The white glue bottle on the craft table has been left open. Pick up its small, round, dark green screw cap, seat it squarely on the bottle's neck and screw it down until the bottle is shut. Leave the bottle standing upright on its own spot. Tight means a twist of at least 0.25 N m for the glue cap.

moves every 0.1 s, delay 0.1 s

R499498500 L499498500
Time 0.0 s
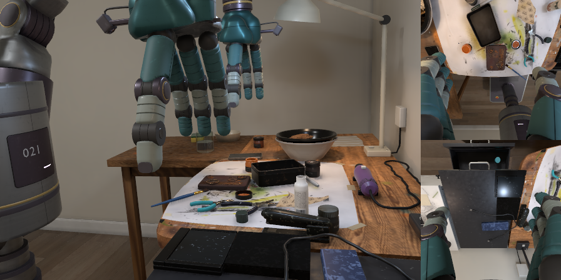C510 R489521383500600500527500596202t500381732i537616735m500616735r463616735e398369393 L525516511500600499473500404202t500620732i537383734m500383734r463383734e440365551

Li500497499r500497499
Li500483493r500483493
Li500472487r500472487
Li500463478r500463478
hold
Li500480484r500480484
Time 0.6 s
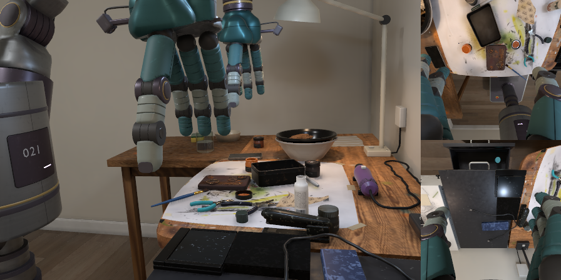C510 R490521383500600500527500596202t500381732i537616735m500616735r463616735e398369393 L525515511500600500473500404202t500620732i537346715m500383734r463346715e440365551

hold
Li500494495r500494495
hold
Ri500504499r500504499
Ri500517493r500517493
Ri500528487r500528487
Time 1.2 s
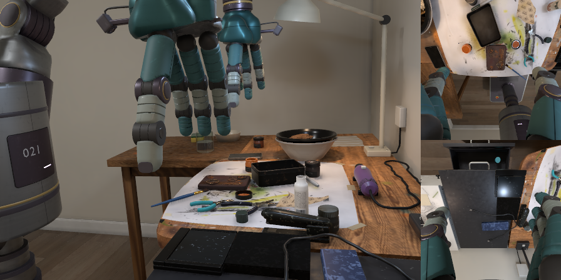C510 R490521383500600500527500596202t500381732i537619734m500616735r463619734e398369393 L525516511500600500473500404202t500619732i537336706m500383734r463336706e440365551

Ri500537478r500537478
Ri500527482r500527482
Ri500519485r500519485
Ri500510491r500510491
Ri500506495r500506495
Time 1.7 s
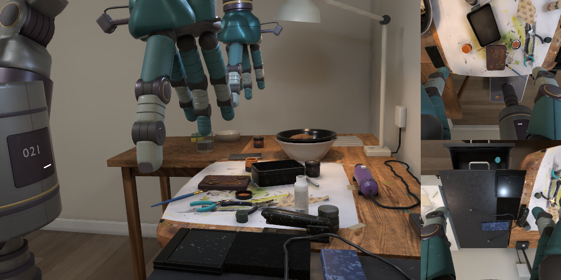C510 R490521383500600500527500596202t500380732i537660710m500616735r463660710e398369393 L525516511500600499473500404202t500619732i537336706m500383734r463336706e440365551

Rt500501500 Lm500501500
R499499502t500506500m500494500 L498499500500501499500t500494500m500506500
R501501505500501500500t500512500m500489500 L498500498499501498500t500488500m500512500
R502502509500503500500t500511500m500489500 L497502496499502496500t500489500m500512500
R504504511500504500500t500510499m500489499 L497503495498504494500t500491500m500511500
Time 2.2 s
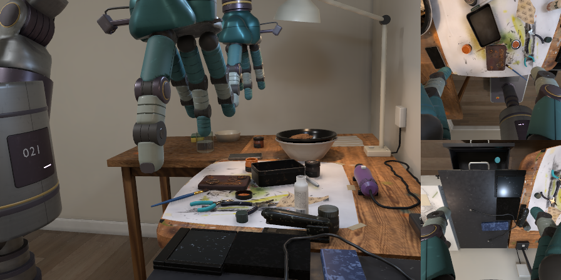C510 R490521384500600500528500596190t500389732i537664706m500608735r463664706e399369394 L524516510502600499472499404190t500611732i537336706m500393735r463336706e439364551

R505505514500504500500t500507499m500489499 L496504493498505492500t500493500m500511500
R505506515500504500500t500506500m500489500 L496504493497505491500t500494500m500511500
R506505517500505499500t500506500m500488500 L496505491497505491500t500494499m500511499
R506506517500505499500t500507500m500487500 L496506492497506492500t500493499m500511500
R506506517500505499500t500508500m500488500 L496505491497506492500t500492499m500512500
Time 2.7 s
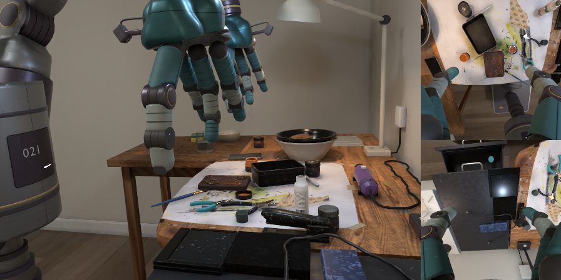C510 R493525391500600500537500593162t500400732i537664706m500590735r463664706e404371397 L523519506515599494464500407162t500600732i537336706m500410734r463336706e435360552

R505506517500504500500t500508500m500488500 L496505492496505491500t500492500m500513500
R505506517500505500500t500509500m500488500 L496505491496505491500t500491500m500512500
R505507517500505500500t500509500m500488500 L496506492496505492500t500491500m500512500
R506506517500505499500t500509500m500488500 L496505492496506492500t500490500m500512500
R507506517500504499500t500510500m500488500 L496506492496506492500t500490500m500512500
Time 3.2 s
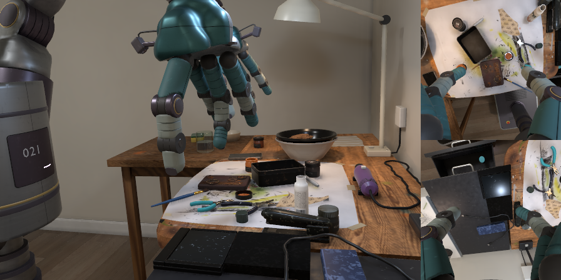C510 R497529400499600500545500589131t500412732i537664706m500571734r463664706e409373402 L522523502528595486455500411132t500588732i537336706m500428734r463336706e432358553

R506506517500504499500t500510500m500488500 L496506492496505492500t500490500m500512500
R506506517500504500500t500511500m500488500 L496506492495505492500t500490500m500512500
R506506516500505500500t500511500m500488500 L496506492495505492500t500490500m500512500
R506506516500505500500t500510500m500489500 L496506492495506493500t500490500m500511500
R505507516500505499500t500509500m500495500 L496506491495506493500t500490500m500505500
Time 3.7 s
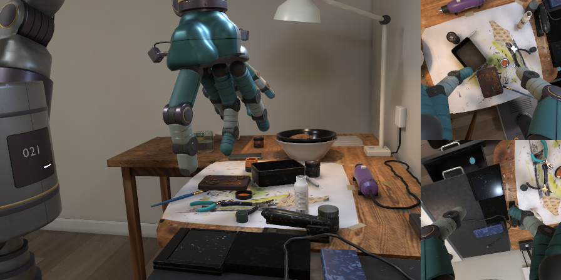C510 R501533408499600500552500585099t500426732i537664706m500553734r463664706e414376407 L521526497539589475446500416100t500575732i537336706m500446734r463336706e432357550

R505506516500505499500t500511500m500496500 L496506493495505493500t500489500m500504500
R505506517500504499500t500511500 L496506492495505493500t500488500
R506506517500504499500t500512500 L496507492495505493500t500488500
R506506517500505500500t500512500 L497507492495505493500t500488500e514512492
R506507517500505500500t500502499i500499501m500496499r500499501 L497508492494505493500t500498500m500504500e516514495
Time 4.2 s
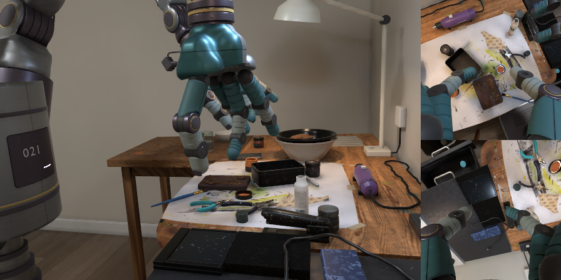C510 R504537416500600500560500580079t500441732i537664706m500548735r463664706e419378412 L520530492546581463437500422079t500559732i537336706m500451735r463336706e436360547

R506506516500505500500t500507498i500493506m500486497r500493506 L497507492494506493500t500493498i500506506m500515497r500506506e518516499
R506506515500505499500t500504500i500500501m500501500r500501500 L497508493494506493500t500496500i500499500m500500501r500499500
R506506517500504499500t500507499i500499501m500495499r500499501 L497507492493506493500t500493499i500502502m500505499r500502502
R505507517500504499500t500503501i500504497m500508502r500504497 L497508492493505494500t500498500i500498498m500492501r500498498
R506507516500505500500 L498508493493505494500t500499500i500498498r500498498
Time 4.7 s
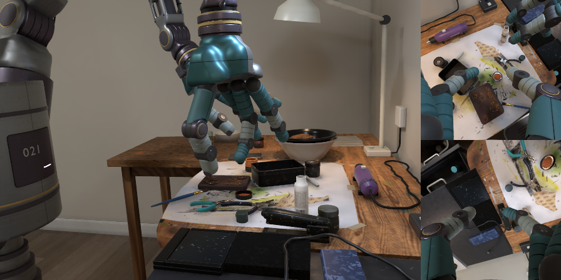C510 R508541424500600500567500575065t500449731i537662708m500542733r463663708e424381418 L520534488551570450430500429065t500551731i537339709m500458734r463339709e444368547

R506507516500505500500 L498508492493506494500
R506507516500505499500 L499508493493506494500
R505508515500505499500 L499508493493506494500i500496496r500496496
R505508514500505499500 L499508493492506494500
R505509515501504499500 L500509493492505494500i500496496r500496496
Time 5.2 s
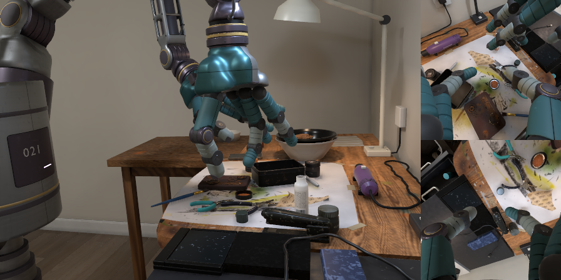C510 R512546432500600499574501568069t500450732i537664707m500548735r463665706e428385424 L520538484552559438423501436070t500551731i537339710m500453734r463339710e453379551

R505510514501504500500 L501510494492505494500i500495495r500495495e522534506
R504512513500505500500 L501510494493505495500
R504513510500505499500 L502510495492506495500
R502514509500503499500 L503510495492506495500
R500515505500502499500 L503509497494504496500
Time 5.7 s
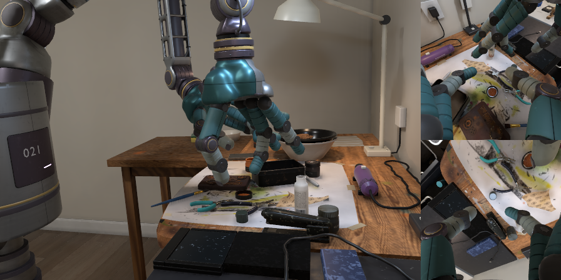C510 R515552438500600500579500561069t500450732i537664707m500548735r463665706e432390429 L521543481550545426417500444070t500551731i537339710m500453734r463339710e463395555

R499515502 L502507495
R499513499 L501505495499500499500
R499509498 L500504495
R498507499 L501503497
R499505500 L500502498
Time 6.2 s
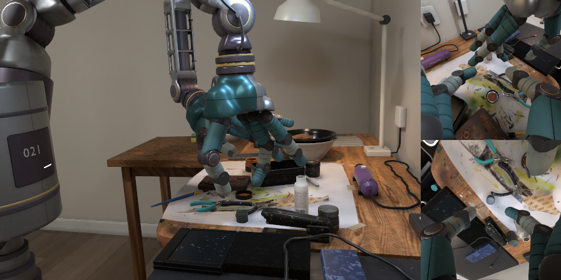C510 R515559439500600500580500560069t500450732i537664707m500548735r463665706e435395430 L522547478549540422415500447070t500551731i537339710m500453734r463339710e466401555

R499502500 L500501499
hold
R499498499
R499498499
hold
hold
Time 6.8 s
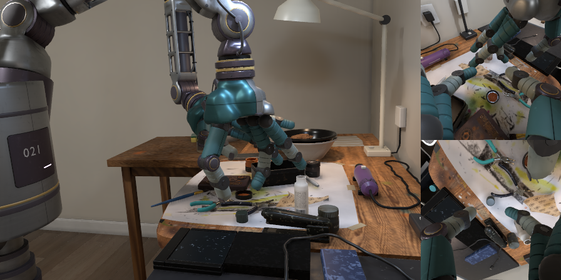C510 R515561439500600500580500560069t500450732i537664707m500548735r463665706e435395430 L522548478549540423416500447070t500551731i537339710m500453734r463339710e466402555

hold
R498497499 L498497499
L497496499
R498497499
hold
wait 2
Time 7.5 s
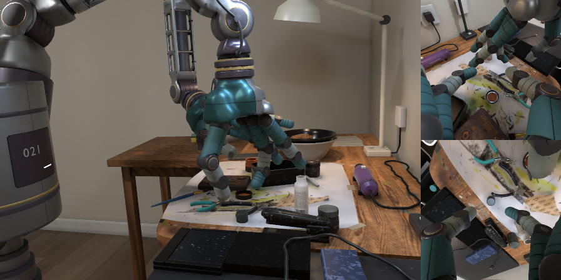C510 R515560439500600500580500560069t500450732i537664707m500548735r463665706e435395430 L522547478549541423416500446070t500551731i537339710m500453734r463339710e466401555

R498503500t500506500m500494500
R498509501t500512500m500488500
R498515501t500512500m500488500
R499517500t500503499i500499500m500497499r500499501
R499518500t500505499i500496503m500493498r500496503
R499517500t500501500i500501499m500499500r500499500
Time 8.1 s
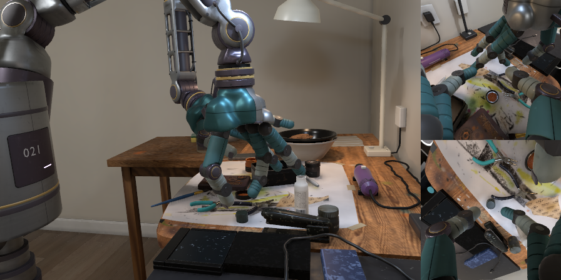C510 R515567440500600500580501560049t500460732i537663708m500537734r463664707e438400431 L522547478549541423416500446070t500551731i537339710m500453734r463339710e466401555

R499515500t500504500i500500501m500495500r500499500
R498514499t500505499i500492507m500493499r500493506
R498510499t500500501i500500499m500500501r500502499
R498507499t500503499i500501499m500497499r500501500
Rt500499501i500511490m500503501r500505496
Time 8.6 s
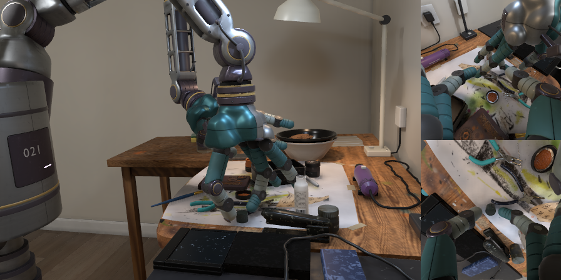C510 R515575440500600500580500560040t500464732i537656714m500531734r463661709e440405431 L522547478549541423416500446070t500551731i537339710m500453734r463339710e466401555

hold
Ri500506494
R499498500t500502500i500503497m500498500r500501499
Rt500505500m500496500
Rt500505500m500496500
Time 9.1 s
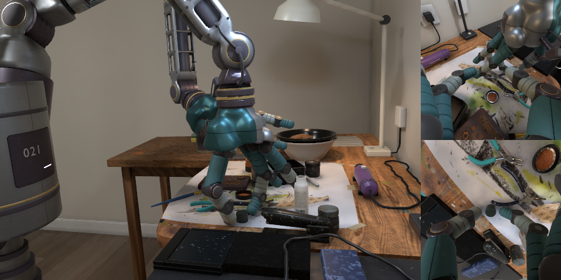C510 R515575440500600500580500560040t500464732i537660710m500532734r463663708e440405431 L522547478549540423416500446070t500551731i537339710m500453734r463339710e466401555

Rt500505500m500496500
Rt500505500m500496500
Rt500505500m500496500
Rt500505500m500496500
Rt500505500m500496500
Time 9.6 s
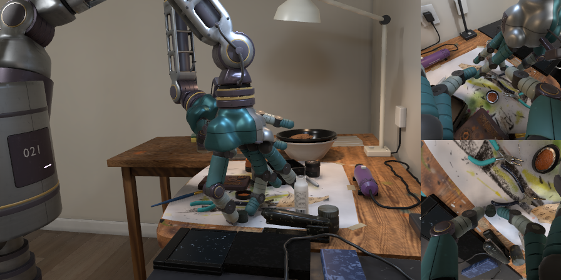C510 R515575440500600500580500560026t500471732i537660710m500526734r463662708e440405431 L522547478549540423416500446070t500551731i537339710m500453734r463339710e466401555

Rt500501500m500499500
Rt500503498i500503497m500495498r500500499
Rt500505497i500498502m500491496r500495504
Rt500507497i500492506m500488496r500490508
Ri500489508r500490507
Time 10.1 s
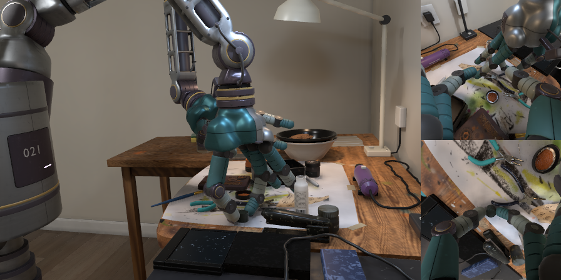C510 R515575440500600500580500560022t500474731i537656714m500524734r463653716e440405431 L522547478549540423416500446070t500551731i537339710m500453734r463339710e466401555

Ri500490508r500492506
Rt500507498i500496503r500496502
Ri500499500
Rr500501499
Ri500498501
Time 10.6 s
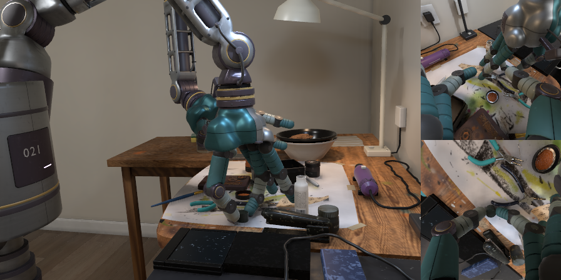C510 R515575440500600500580500560022t500474731i537642724m500524734r463637728e440405431 L522547478549540423416500446070t500551731i537339710m500453734r463339710e466401555

R499491499i500493504 Lt500496500i500497497m500504500r500497497
R499478499
R499462499 Lm500504500
R499452500i500495503 Lt500496500m500504500
R501447500500506501500 Lt500496500m500504500
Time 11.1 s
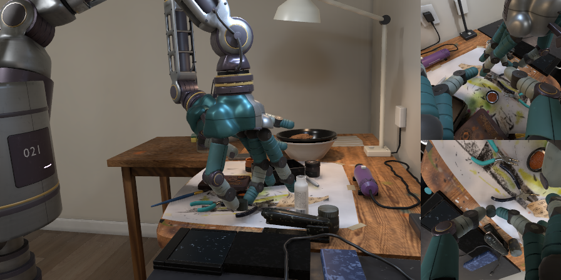C510 R515563440501600500580499560022t500474731i537635728m500524734r463636728e435396430 L522547478549540423415500447062t500547731i537341711m500457734r463341711e466401555

R506447500500516501500 Lt500501500m500499500
R517453499500526501500 L504502493t500496500i500497497m500507499r500497497
R531463499501530501500 L511508483t500499501i500495495m500501501r500495495
R543477498501530502500 L520514470t500496500i500496496m500506499r500496496e511520477
R550491497500530502500 L526518462t500489498i500499499m500515496r500499499e512524471
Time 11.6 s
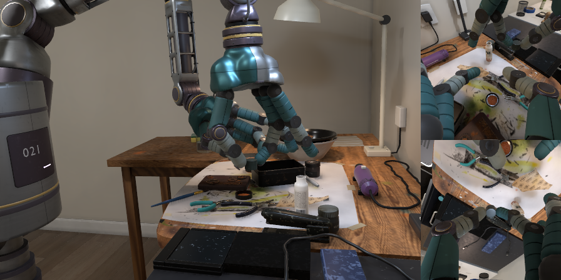C510 R526543439501600500597499524022t500474731i537632730m500524734r463636728e433391435 L526551472548540422415500447054t500543732i537342712m500461734r463342712e468406551

R549499498500528501500 L527519459t500499500i500496496m500498500r500496496e511526470
R543501500500525499500 L524518464i500496496r500496496
R534500500500520498500 L518512472t500505501i500494494r500494494
R525499500500515497500 L513507479i500496496m500496501r500492492
R516500499500509498500 L508504487i500496497r500491492
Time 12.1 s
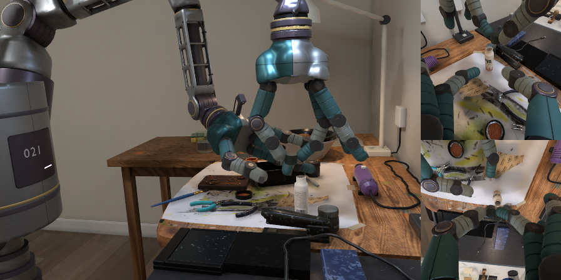C510 R546543439498600500599502483022t500474731i537632730m500524734r463636728e443411441 L537559456548540422415499447054t500542732i537345715m500460734r463345714e472416541

R507500499500504498500
R501500500
Li500494494r500494494
Li500494494r500494494
R498498499 L500498498t500498500i500494494m500502500r500495496
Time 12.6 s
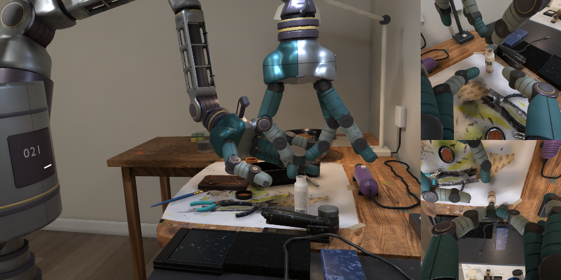C510 R548543438500600500598500480022t500474731i537632730m500524734r463636728e444413441 L538560454549540423415500447054t500542732i537343713m500460734r463341711e472417540

L503500495t500496500m500505500
R499498499 L507502490
L510505486t500499500
L512506483t500492498i500496497m500512497r500503503
L512508482t500499500i500493494m500502500r500501500e503514484
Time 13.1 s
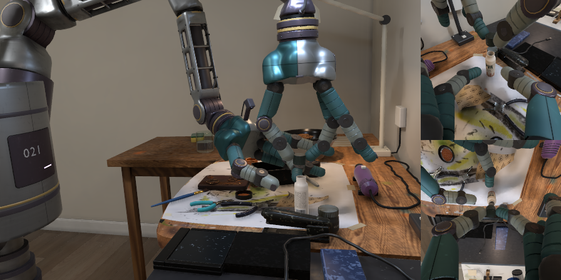C510 R548543438500600500598500480022t500474731i537632730m500524734r463636728e444413441 L542563449548540422415500447044t500538731i537343713m500466734r463336707e473420537

L512507483t500493498i500497497m500510497r500503503
L510507485t500502501i500496496m500495501r500498498
L508506487m500495501
L505504490m500493502
L503502492r500496496
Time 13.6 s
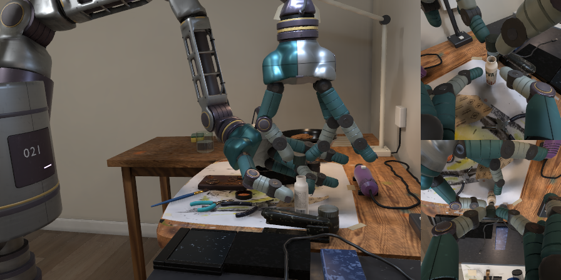C510 R548543438500600500598500480022t500474731i537632730m500524734r463636728e444413441 L547567442548540422415499447043t500537731i537336707m500466734r463340710e474426532

L501500496
L500499498
hold
Lt500498500m500502500r500496496
Lt500496500m500504500
hold
Lt500496500m500504500
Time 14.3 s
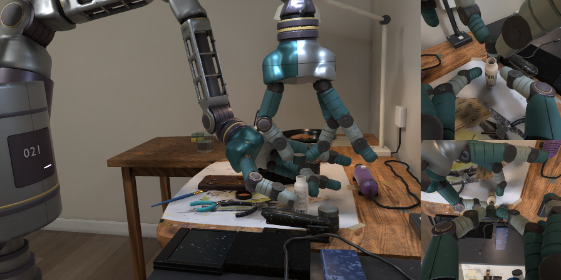C510 R548543438500600500598500480022t500474731i537632730m500524734r463636728e444413441 L548567441549540423415500447039t500535731i537336707m500468734r463341711e474427531

Lt500496500m500504500
Lt500496500m500504500
Lt500496500m500504500
Lt500496500m500504500
Lt500496500m500504500
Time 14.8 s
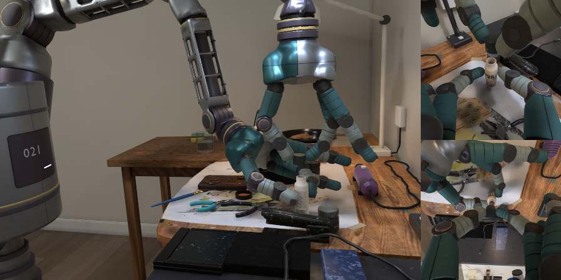C510 R548543438500600500598500480022t500474731i537632730m500524734r463636728e444413441 L548567441549540423415500447029t500530731i537336707m500473734r463341711e474427531

Lt500498500m500504499r500495496
Lt500491497i500507506m500516494r500499499
Lt500484493i500510508m500527488r500505504
Lt500480492i500510508m500530487r500511509
Lt500480492i500510508r500510508
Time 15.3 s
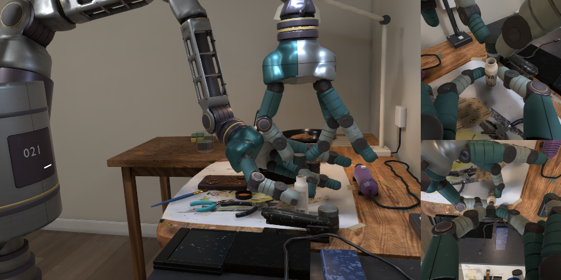C510 R548543438500600500598500480022t500474731i537632730m500524734r463636728e444413441 L548567441549540423415500447023t500528731i537343713m500476733r463342712e474427531

Li500510507m500530488r500510508
Li500511507r500511507
Li500511507r500509506
Li500511507r500506504
R499499500 Li500511506r500508505
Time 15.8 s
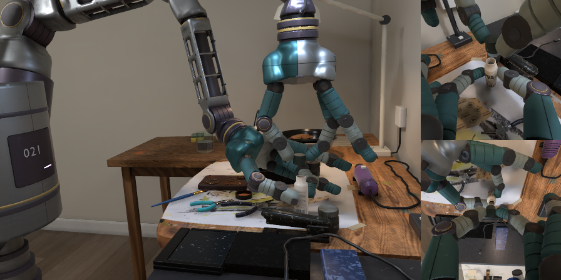C510 R548543438500600500598500480022t500474731i537632730m500524734r463636728e444413441 L548567441549540423415500447023t500527731i537359723m500476734r463358724e474427531

R499502500 Li500511506r500507504
R499504500 Li500510505r500504502
R499505500 Li500508504r500503501
R500504501 Lr500503501
R499504501 Li500503501r500504502
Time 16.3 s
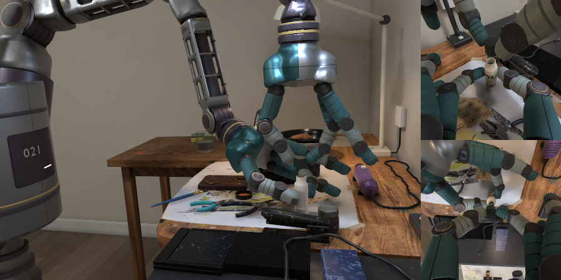C510 R548545438500600500598500480022t500474731i537632730m500524734r463636728e445415441 L548567441549540423415500447023t500527731i537374731m500476734r463366728e474427531

R499504501 Lr500505502
R499504500 Lr500505502
R499504500
R499504500 Lr500505502
R499504500t500506499m500488496
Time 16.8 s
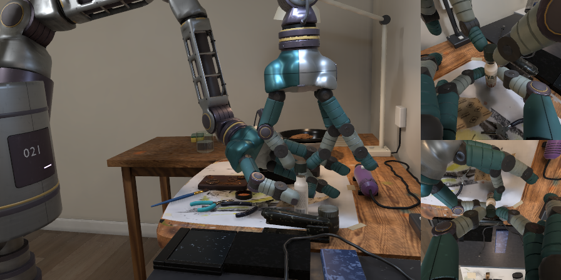C510 R549548439500600500598500480022t500474731i537632730m500524734r463636728e445417442 L548567441549540423415500447023t500527731i537376732m500476734r463373731e474427531

R499504499
R499504499
R498504500
R498504500
R498505500
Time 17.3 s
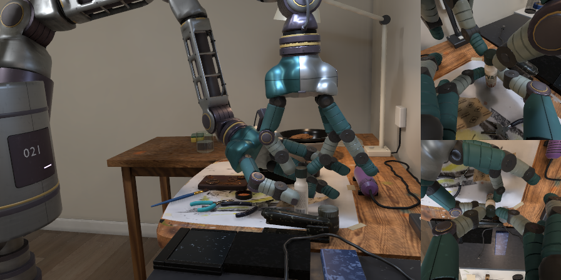C510 R549551439500600500598500480022t500473732i537632730m500523734r463636728e446419441 L548567441549541423415500447023t500527731i537376732m500476734r463376732e474427531

R498505500
R498505500
R498498500
hold
R499498499
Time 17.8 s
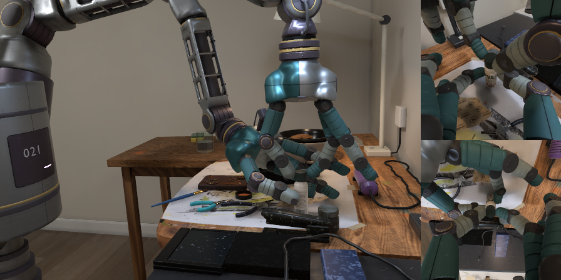C510 R549553439500600500598500480022t500473732i537632730m500523734r463636728e446420442 L548567441549540423415500447023t500527731i537376732m500476734r463376732e474427531

hold
hold
hold
R498498500500502500500
R498499500500514500500
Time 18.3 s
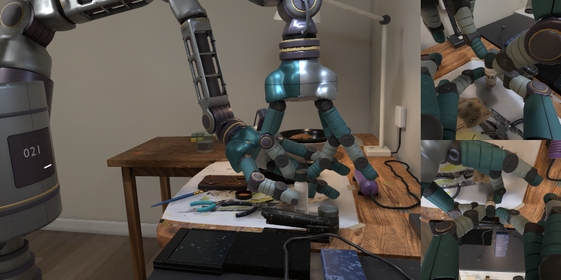C510 R549553439500600500598500479022t500473732i537632730m500523734r463636728e446420442 L548567441549540423415500447023t500527731i537376732m500476734r463376732e474427531

R498499500500529500500
R499499500500543499500
R499499499500550500500
R499499499500553500500
R499499500500554500500
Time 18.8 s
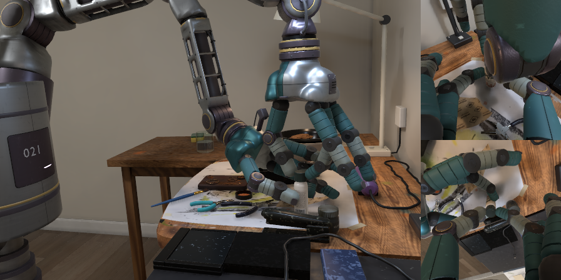C510 R549553439500600500559500419022t500473732i537632730m500523734r463636728e446420446 L548567441549540423415500447023t500527731i537376732m500476734r463376732e474427531

R498499500500554499500
R498499500500553499500
R498499500500553499500
R499499500500553500500
R499499500499553500500t500507497m500490496
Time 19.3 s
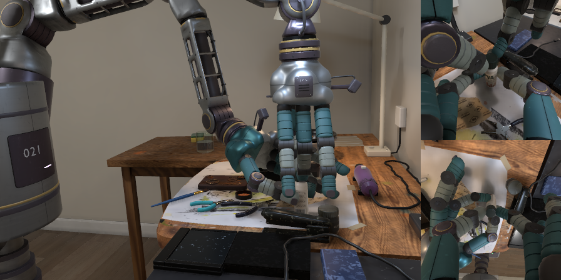C510 R549553439500600501466501406022t500473732i537632730m500523734r463636728e447421452 L548567441549540423415500447023t500527731i537376732m500476734r463376732e474427531

R499500500499552500500t500505498m500492497r500505497
R499499500499547499500t500502499m500497499r500502499
R499499500500539499500t500499500m500500501r500501500
R498499500500521499500t500498500m500501500r500498501
R498499499499505500500t500497500m500501500
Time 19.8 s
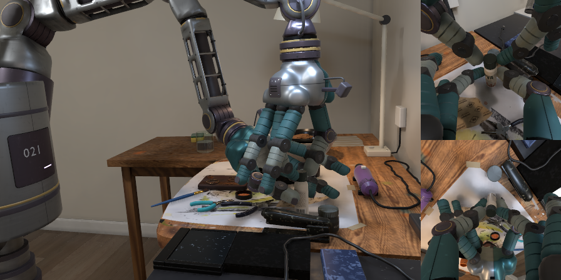C510 R549553439500600501411500454025t500472732i537632730m500525735r463637728e447423457 L548567441549540423415500447023t500527731i537376732m500476734r463376732e474427531

R498498499499493500500t500497500m500502499
R499498500500488500500t500495500i500504498m500504500r500503498
R498498499500479499500r500503499
R499498499500470499500i500508495m500502500r500508495
R498498499500459500500t500499500i500515490r500515489
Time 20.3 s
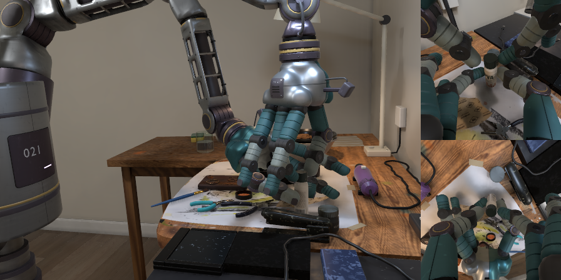C510 R549554439500600500428500431034t500467732i537636727m500529734r463641725e446421456 L548567441549540423415500447023t500527731i537376732m500476734r463376732e474427531

R499498499500452500500i500521485r500510492
R499499499501449500500t500501500r500517487
R498499500501449500500i500514489r500516487
R498499499501449501500i500509492r500513490
R498498499500449501500r500506494
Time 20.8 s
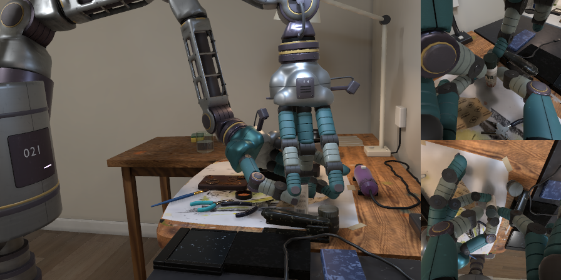C510 R549554439501600500509500400033t500468732i537661710m500529734r463656714e446420450 L548567441549540423415500447023t500527731i537376732m500476734r463376732e474427531

R498498499500449500500i500503497r500506494e504509489
R498498499501450500500r500506494
R498498500501450501500m500501501r500507494
R498499499500451501500t500503500m500498501r500509492
R498499499500455500500t500505500m500496500
